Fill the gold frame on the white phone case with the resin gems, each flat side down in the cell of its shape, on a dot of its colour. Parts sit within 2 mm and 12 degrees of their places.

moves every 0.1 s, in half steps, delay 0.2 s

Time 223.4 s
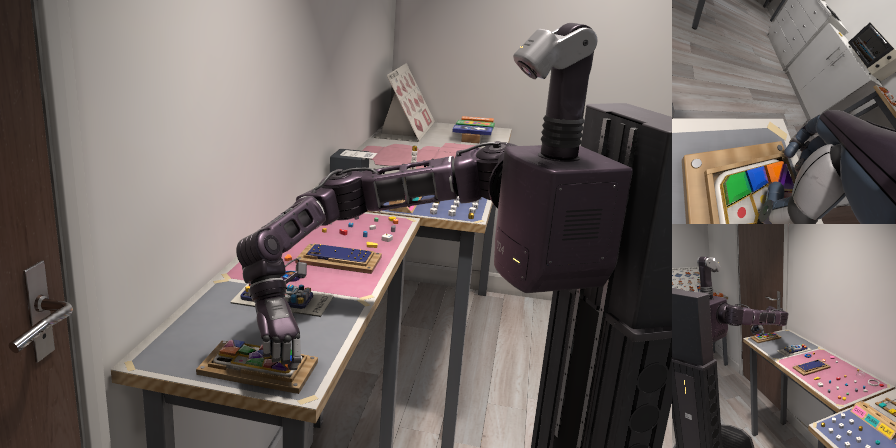C521 R487661518500600500541500409017t514518591i514560592m506536562r492534554l482533549e512608593

R507484595500536500500
R509496616500544500500e549486622
R512500625500548498500e561480622
R512500625500548498500
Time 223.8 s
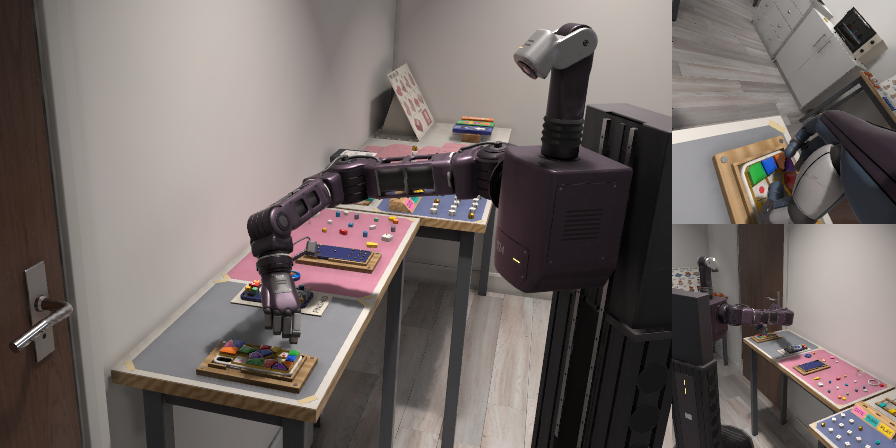C521 R487656530500600500525500403017t514519591i514560592m506536562r492534555l482533550e515606607

R512500625500548500500
R512498625500546500500
R512498625500546500500
R509500626500548500500
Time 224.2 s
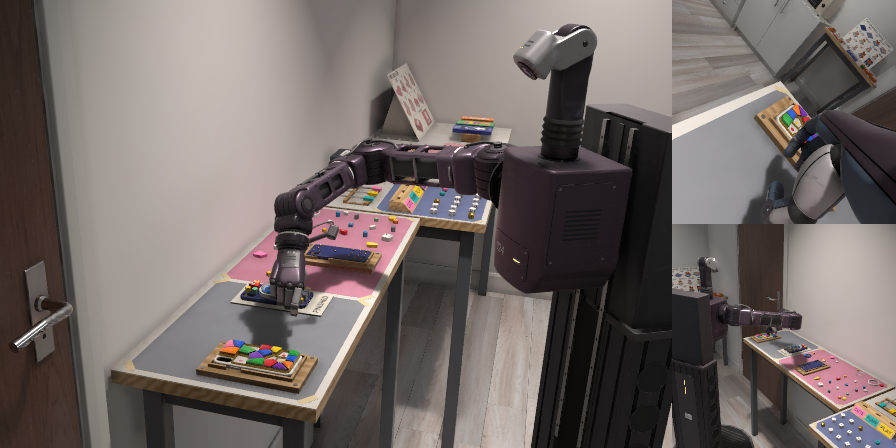C521 R490656560500600500486500401017t514519591i514560592m506536562r492534555l482533550e535601636

R509500626500548498500
R509498626502548498500
R510500624502546500500
R510500624502548500500
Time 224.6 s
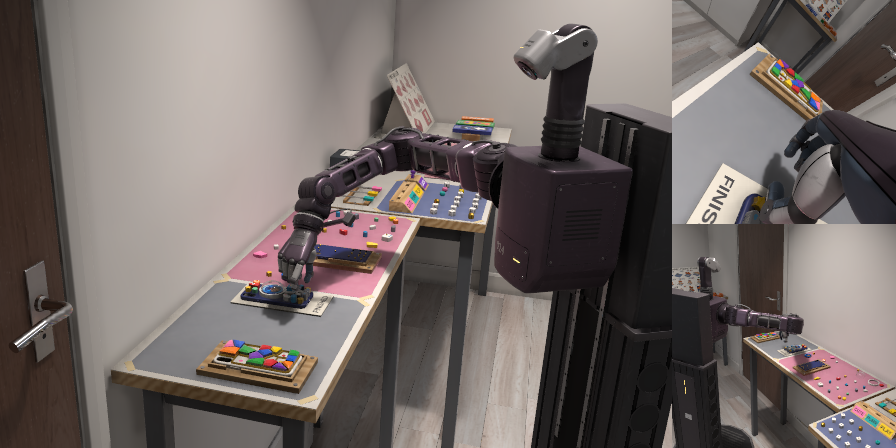C521 R492656587500600499453500412017t514519591i514560592m506536562r492534555l482533550e554597649

R509500626500548500500
R507498626500548500500
R507500626500548500500e558486514
R509500626502548500500e551490510
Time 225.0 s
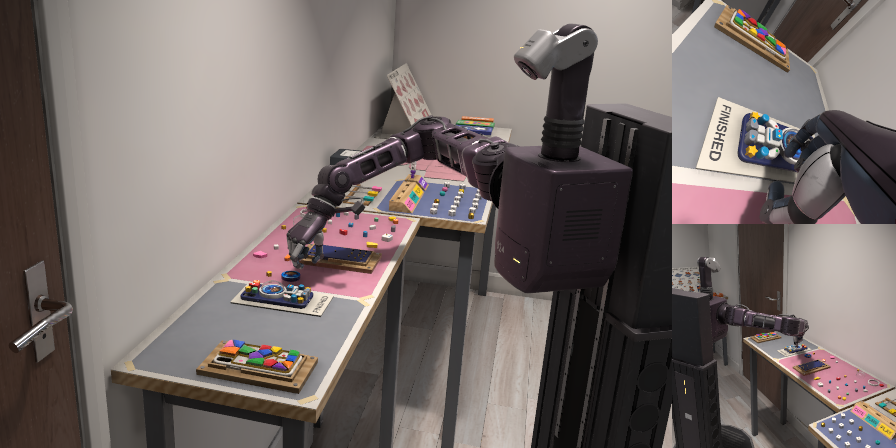C521 R493656611500600500429500430017t514519591i514560592m506536562r492534555l482533550e566593654

R509500626502548500500e542492506
R509498620502546498500
R508500612502542498500
R507500589500534500500
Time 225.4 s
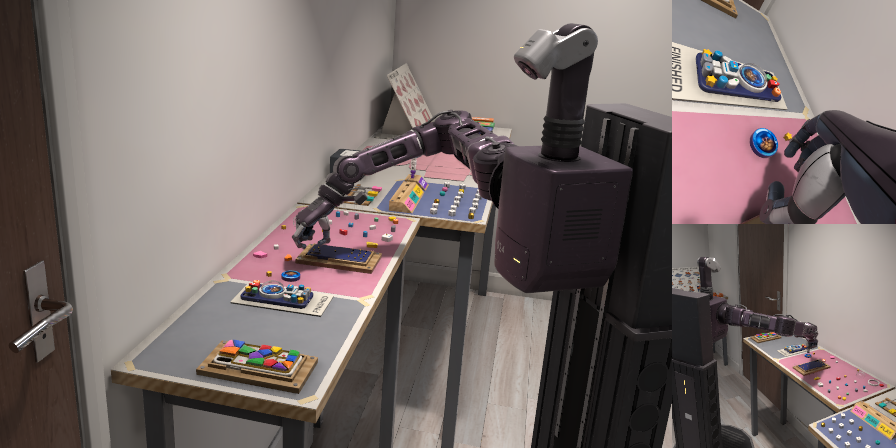C521 R495656641500600499407500463017t514519591i514560592m506536562r492534555l482533550e579590656

R504500560500524500500
R502498531502514500500
R500498510
hold
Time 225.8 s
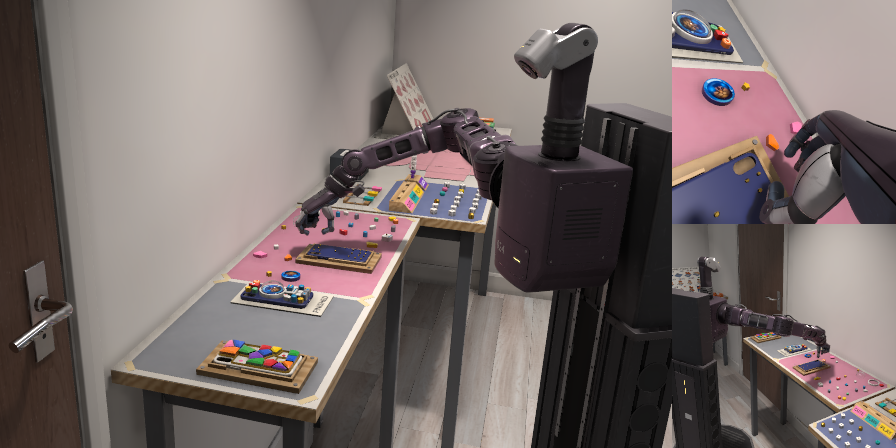C521 R496657657500600499402500483017t514519591i514560592m506536562r492534555l482533550e581589656

hold
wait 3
R499500496
hold
R499500496
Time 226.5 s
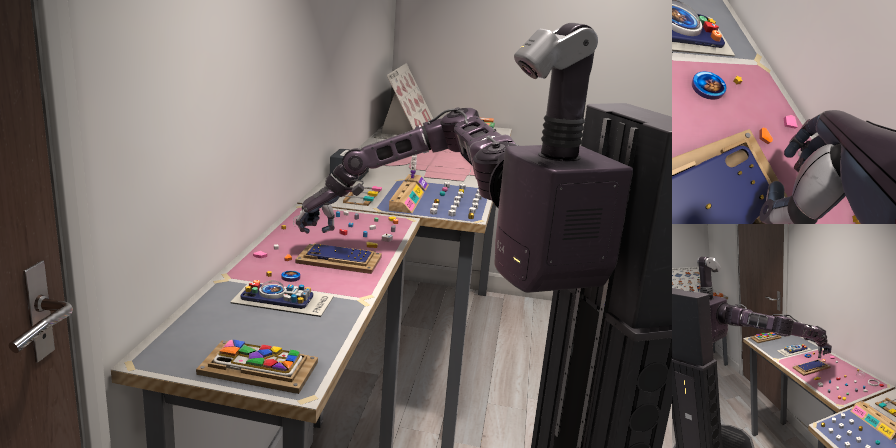C521 R496656659500600500401500485017t514519591i514560592m506536562r492534555l482533550e581589656

hold
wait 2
B499498500
B498492500
B495484500
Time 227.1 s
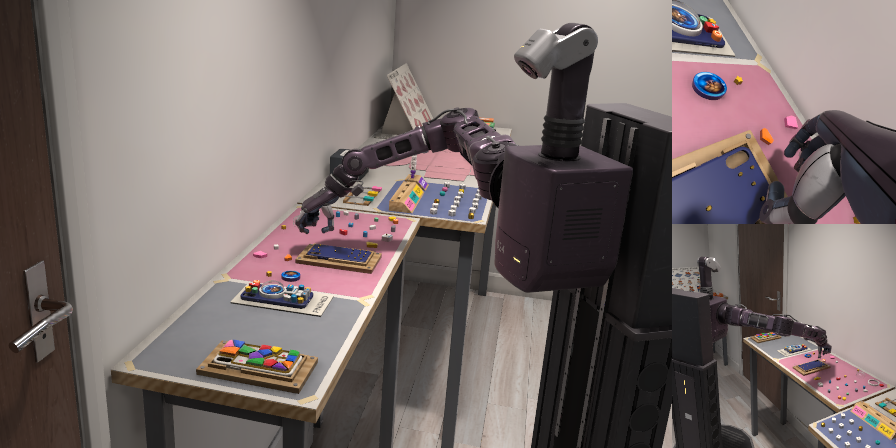C521 R496657659500600500401500485017t514519591i514560592m506536562r492534555l482533550e581589656

B492475500
B489467500
B488461500
R500498498 B486455499
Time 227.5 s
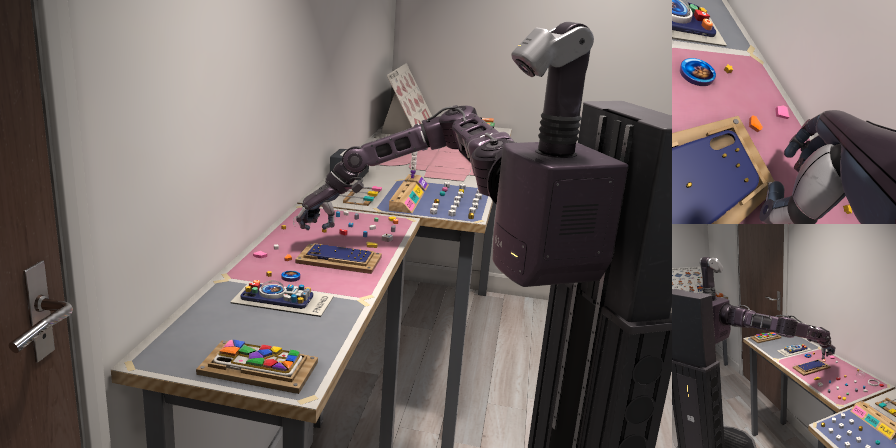C521 R497657669500600500401500485017t514519591i514560592m506536562r492534555l482533550e581589667

B484450499
B483447500
B483445500
B483445500
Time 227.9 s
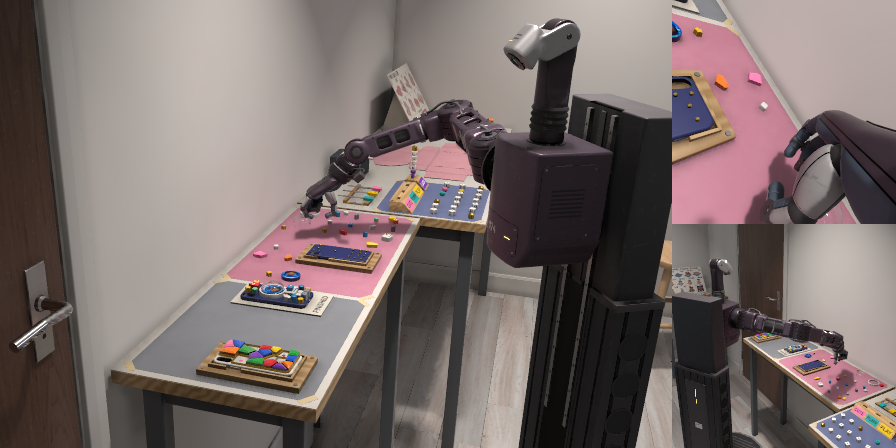C521 R499657692500600500401500485017t514519591i514560592m506536562r492534555l482533550e583589689

B483445500
B483446500
B484450499
B485454499
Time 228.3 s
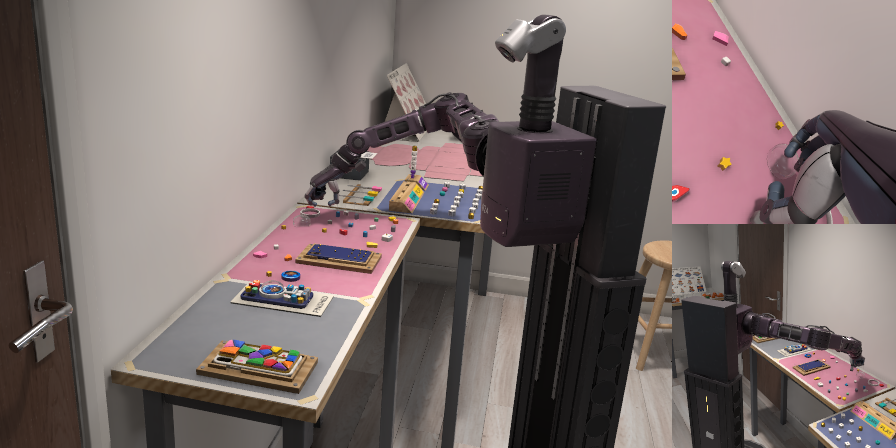C521 R500657714500600500401500485017t514519591i514560592m506536562r492534555l482533550e585589709

B487459500
B489466500
B492474500
B494482500
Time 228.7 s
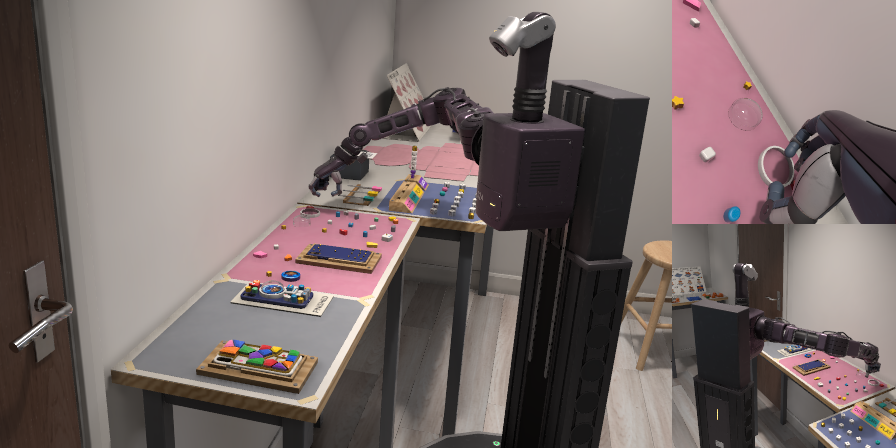C521 R502657737500600500401500485017t514519591i514560592m506536562r492534555l482533550e587589734

B497490500
hold
hold
hold
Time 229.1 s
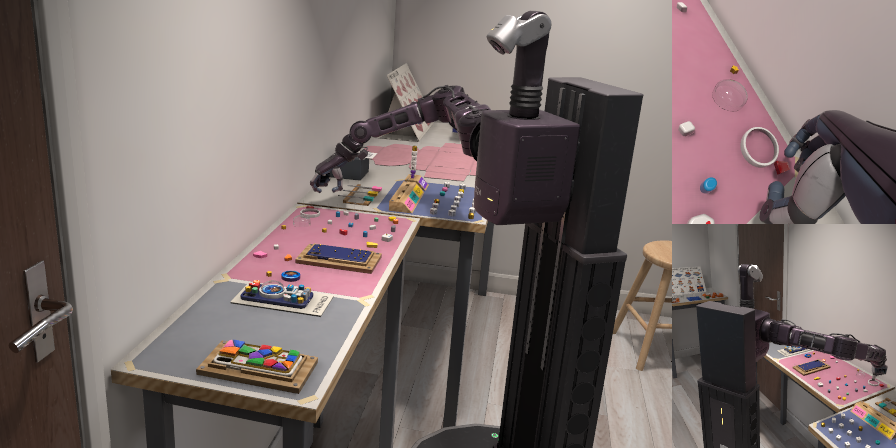C521 R503657742500600500401500485017t514519591i514560592m506536562r492534555l482533550e587589739

hold
hold
R488500508
R476504516
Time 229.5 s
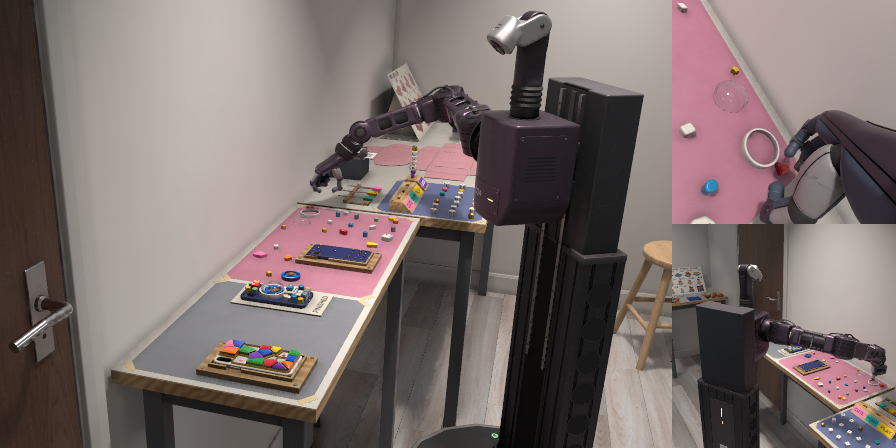C521 R503657742500600500401500485017t514519591i514560592m506536562r492534555l482533550e587589739

R464518526
R461530533500498500500
R471534523
R488528510
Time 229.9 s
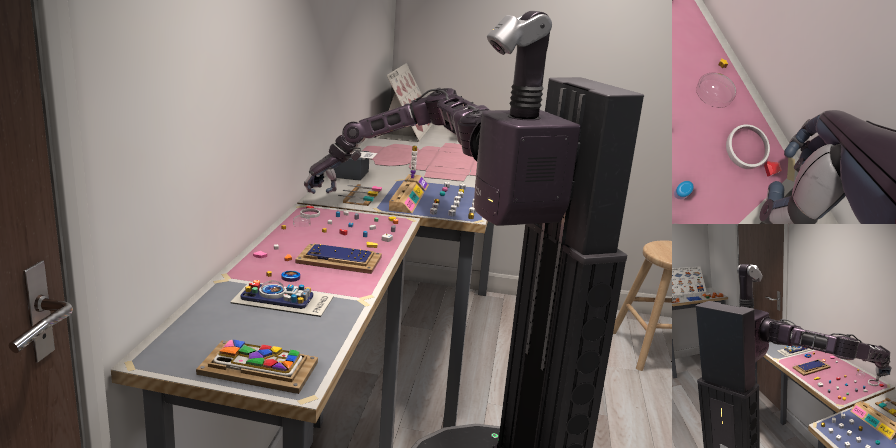C521 R496660747500600499401500485017t514519591i514560592m506536562r492534555l482533550e579592738

R498516500
hold
hold
hold
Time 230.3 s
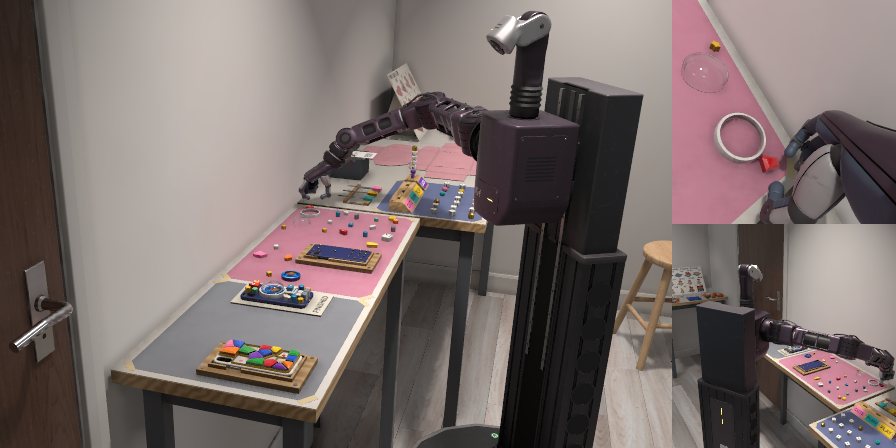C521 R494664749500600500401500484017t514519591i514560592m506536562r492534555l482533550e575594738

R507512497
R513522496
R511520496
R505512497
hold
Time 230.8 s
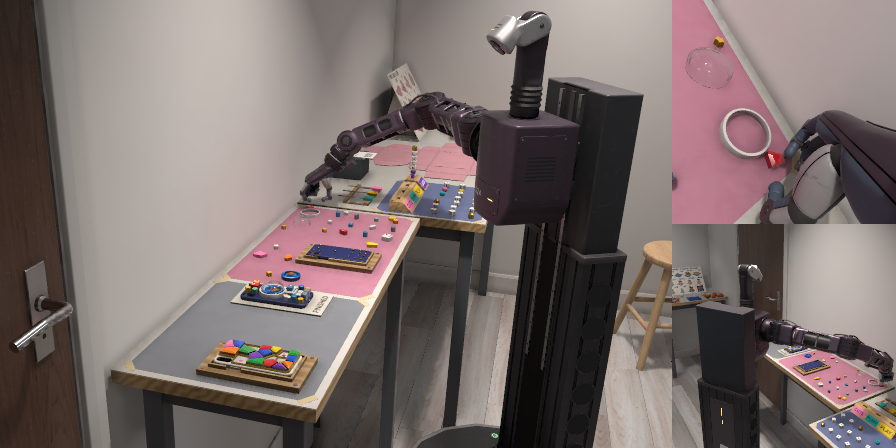C521 R496667749500600500401500484017t514519591i514560592m506536562r492534555l482533550e576594738

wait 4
R501498496
hold
hold
R499500496
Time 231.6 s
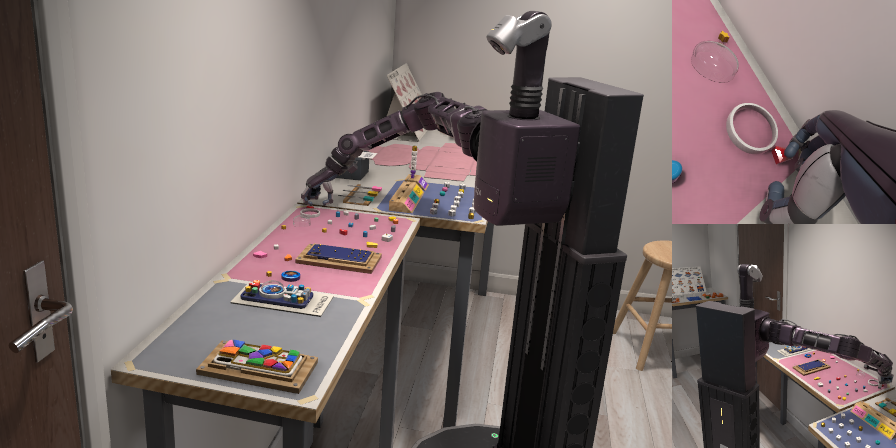C521 R496669749500600500401500484017t514519591i514560592m506536562r492534555l482533550e575594737

R499504496
hold
hold
R505500497i499500500
R509500498
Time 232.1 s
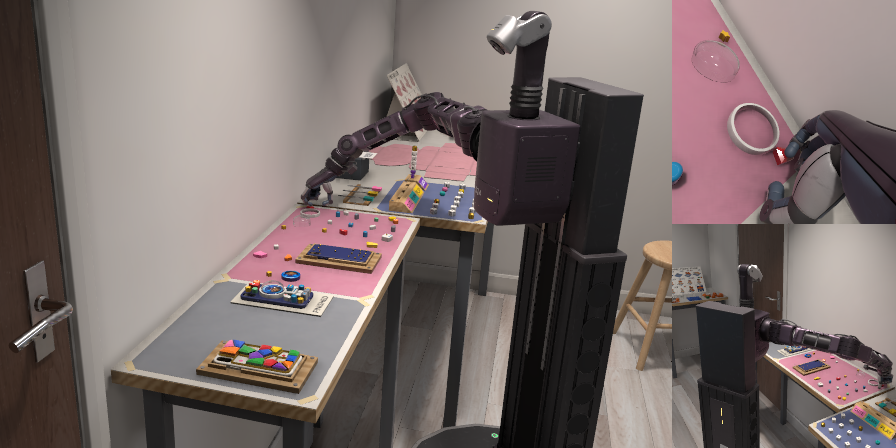C521 R496669748500600500401500484017t514519591i514560592m506536562r492534555l482533550e575594737

R511500496i499501500
R513500496
R515500497
R517500497
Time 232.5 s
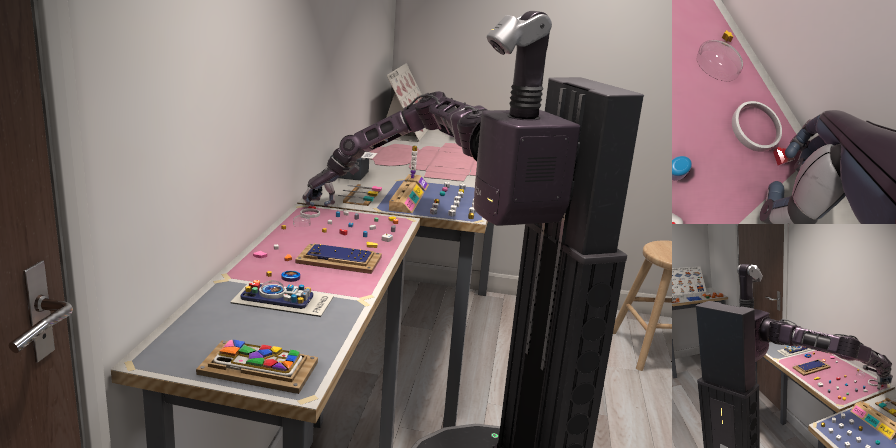C521 R498669748500600500401500484017t514519591i514560591m506536562r492534555l482533550e577594738

R517500495
R515500495
R515498497
R515498497
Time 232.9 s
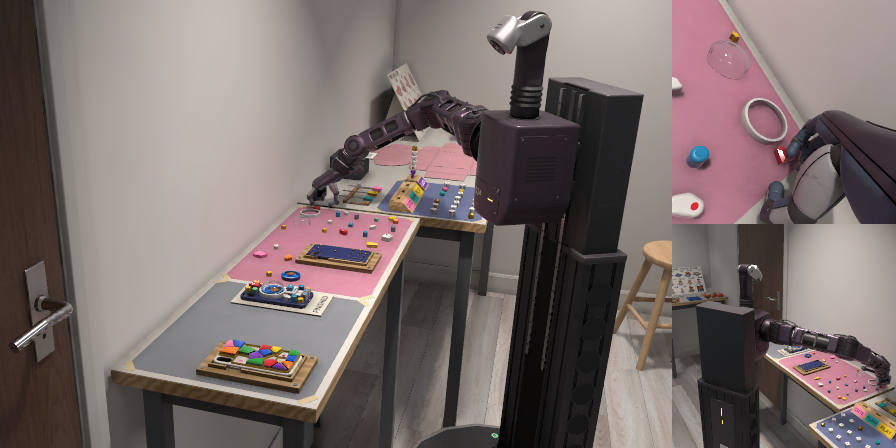C521 R501669748500600500401500484017t514519591i514561591m506536562r492534555l482533550e580593738

R515500495
R515500495
R515500495
R515500497i500500501
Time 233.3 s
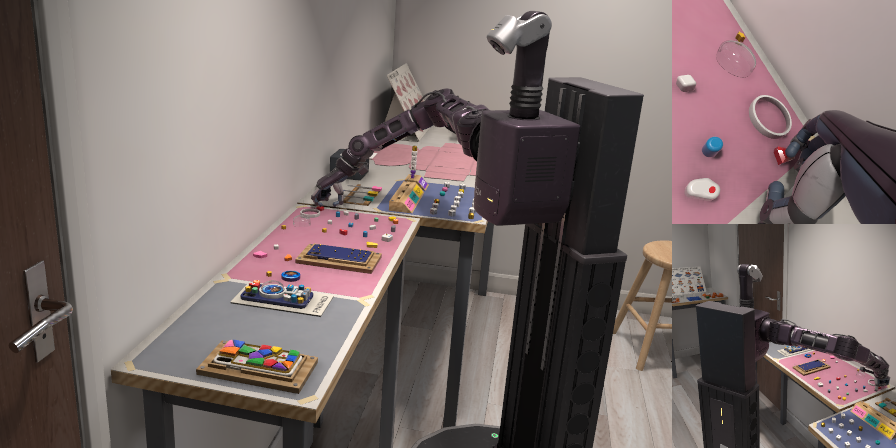C521 R505669748500600500401500484017t514519591i514561591m506536562r492534555l482533550e583592739

R515500497
R515500497
R513500496
R509500496
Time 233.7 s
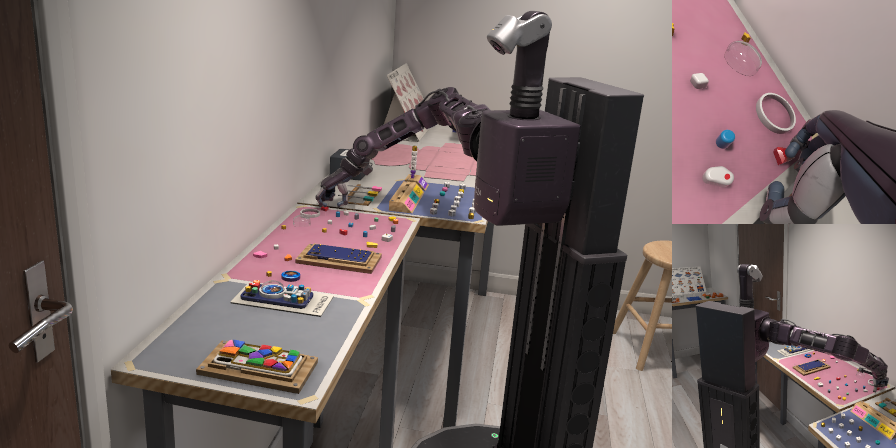C521 R508669747500600500401500484017t514519591i514560592m506536562r492534555l482533550e585591739

hold
R500498498
R498492498
R498486498502498500500
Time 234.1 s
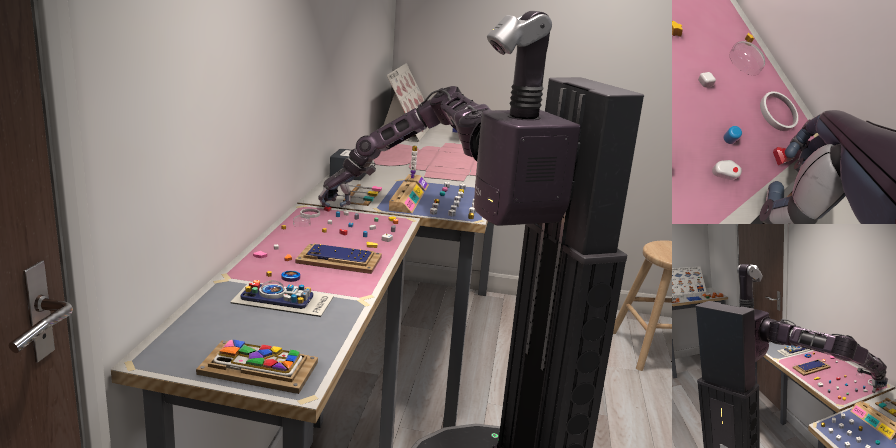C521 R509669747500600500401500484017t514519591i514560592m506536562r492534555l482533550e586590739

R496484497502488500500
R493486495500474500500
R487484493500454500500
R481480494500436500500
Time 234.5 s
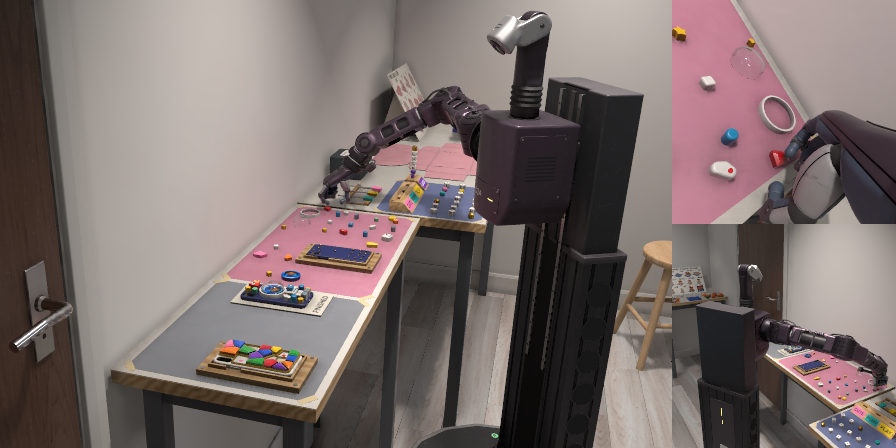C521 R508667747500600500403500476017t514519591i514561592m506536562r492534555l482533550e586591739

R479484494500430500500
R479492492500430500500
R483498493500444500500
R489498494500460500500
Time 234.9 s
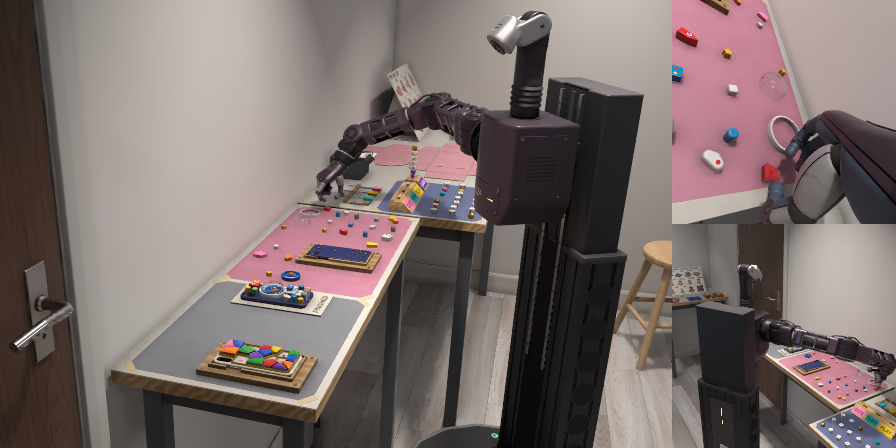C521 R504664746500600500425500434017t514519591i514561592m506536562r492534555l482533550e576595738

R496498497500478500500
R500498498
hold
hold
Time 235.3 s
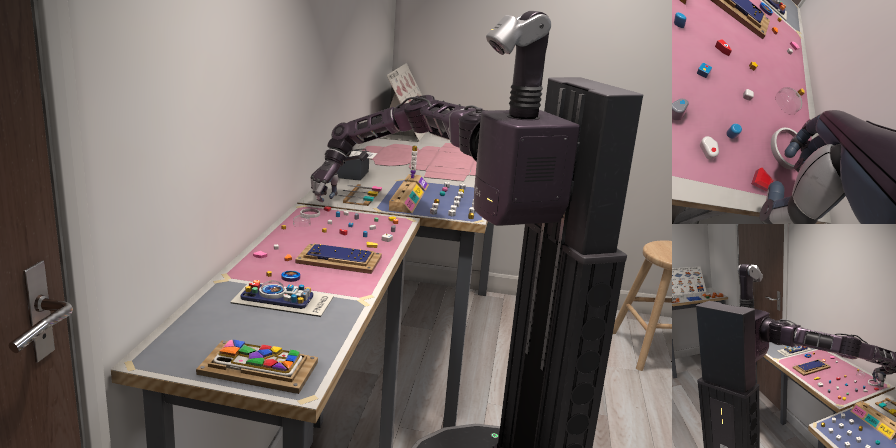C521 R503664746500600500439499421017t514519591i514561592m506536562r492534555l482533550e568596735

hold
hold
R502502498
hold
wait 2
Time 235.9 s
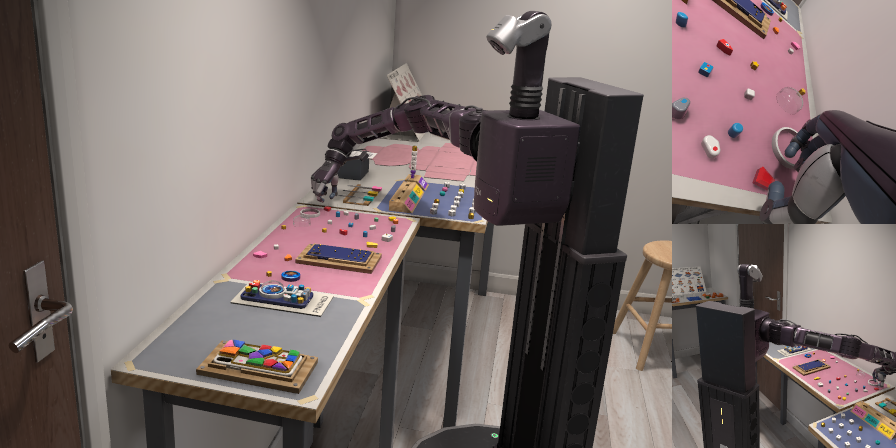C521 R503664746500600500439500421017t514519591i514561592m506536562r492534555l482533550e568596735

R504510501502498500500t500502499i500498499
R505522503502496500500m500500499r500500499l501500499
R504522501500496500500m499500500r500501500l501500500
R502514498i500499500m500500499r500500499l500500499
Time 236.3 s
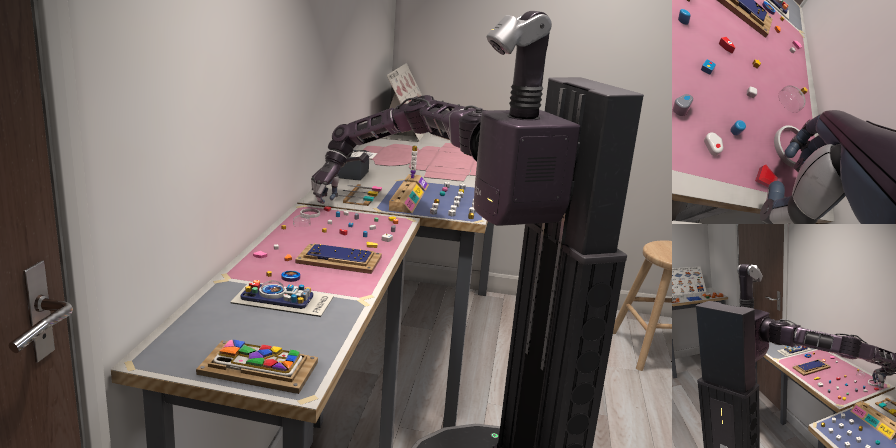C521 R503666746499600500440500420015t514520590i514559591m506536562r492534555l482533550e567597735

Rm500500499r500500499
R502500498i500499500
Ri500499500m500500501r500500501l500500501
Ri500499500m499500500r500500501l501500500
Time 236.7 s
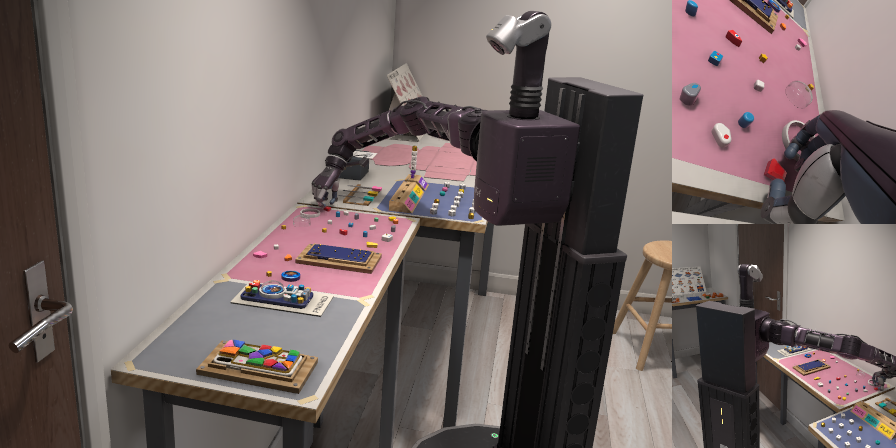C521 R504669747500600500440500420014t514521590i514558591m505536561r492534554l482533549e566597735

Ri500499500m500500501l501500501
R501500496t500501501m500500499r500500499l501500500
R501504496l500500499
R501508496m500500501r500500501l500500501
R500508498l500500501
R500508498
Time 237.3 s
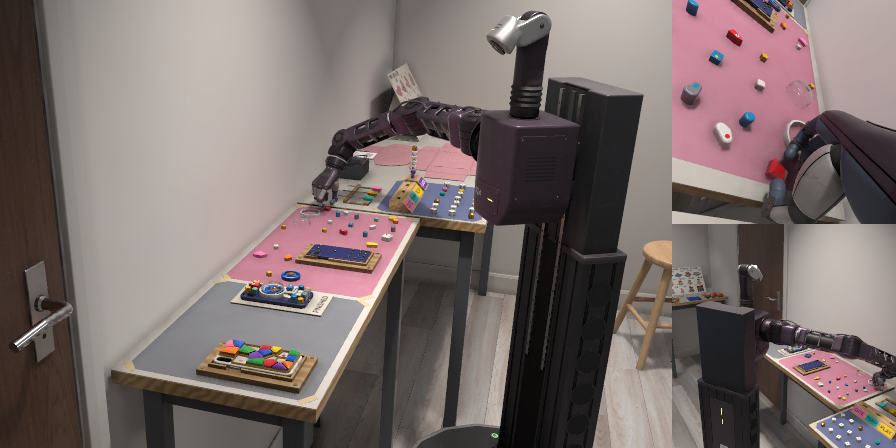C521 R504669747500600500440500420013t514521591i514557591m505536561r492534554l482533549e565598734

R502508498
R501506496
hold
hold
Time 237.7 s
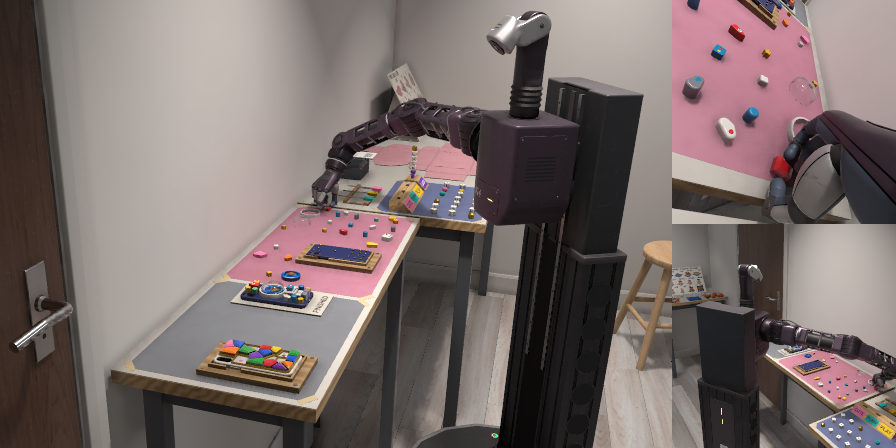C521 R504671747500600500440500420012t514522591i514557591m505536562r492534556l482533550e565598734

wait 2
Rt501505500i501495500
hold
Ri500495500
Ri500495500
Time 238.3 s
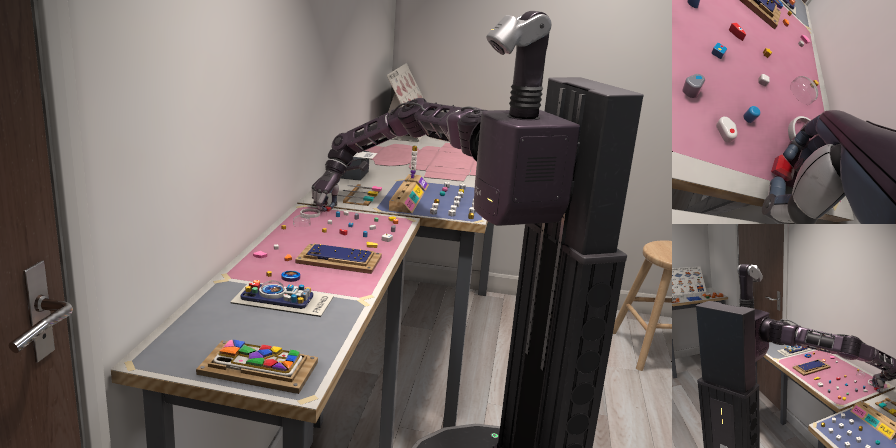C521 R504672746500600500440500420007t515525591i515553592m505536562r492534556l482533550e564598734

Ri501495500
Rt499498499i500499499m500500499r500500499
Ri500501499l500500499
Rt500499499m500500498r500500498
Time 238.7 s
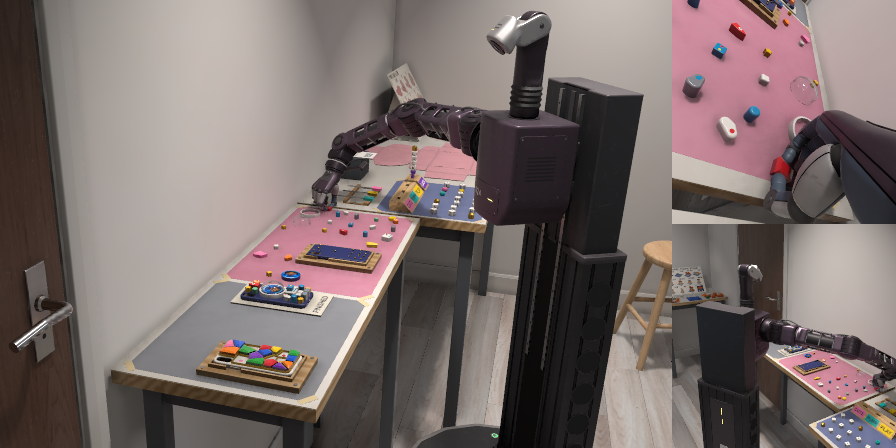C521 R504672746500600500440500420006t515525591i515550592m505536562r492534556l482533550e564598734

Rt500502500i500498500l500500498
hold
hold
hold
